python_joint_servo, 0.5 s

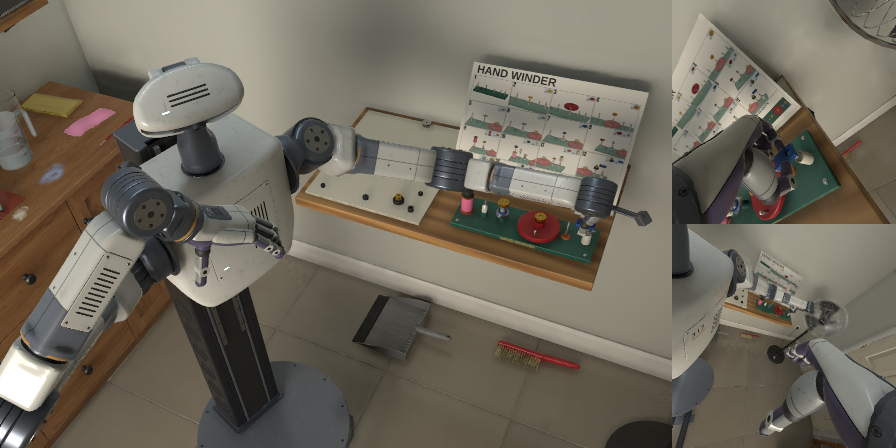R joints -67 130 126 118 -49 89 -172, 299 -118 458, -1 0 -100, 18 98 0, 96, tips 15 -12 123, 21 106 124, 4 106 125, -13 107 122, -28 104 102. L joints 44 51 -22 60 11 -109 83, 494 664 62, -18 -1 -98, 30 -95 -4, 7, tips 18 -31 107, 18 -62 108, 7 -44 68, -10 -41 60, -21 -40 54. Torso joints 695. Base. Camera 935 -439 1186, -55 46 -70, 70 71 -9
right.servo_j([-1.161, 2.264, 2.200, 2.062, -0.847, 1.546, -3.006])
right.gripper.move(0.096)
right.move_thumb(0.015, -0.012, 0.123)
right.move_index(0.021, 0.106, 0.124)
right.move_middle(0.004, 0.106, 0.125)
right.move_ring(-0.013, 0.107, 0.122)
right.move_little(-0.028, 0.104, 0.102)
left.servo_j([0.775, 0.896, -0.377, 1.051, 0.199, -1.906, 1.444])
left.gripper.move(0.007)
left.move_thumb(0.018, -0.031, 0.107)
left.move_index(0.018, -0.062, 0.108)
left.move_middle(0.007, -0.044, 0.068)
left.move_ring(-0.010, -0.041, 0.060)
left.move_little(-0.021, -0.040, 0.054)
torso.move(0.695)
base.move(0.000, 0.000, 0.000)

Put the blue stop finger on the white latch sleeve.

left.servo_j([0.762, 0.887, -0.375, 1.037, 0.197, -1.885, 1.454])
left.gripper.move(0.005)
left.move_thumb(0.018, -0.032, 0.106)
left.move_index(0.018, -0.059, 0.107)
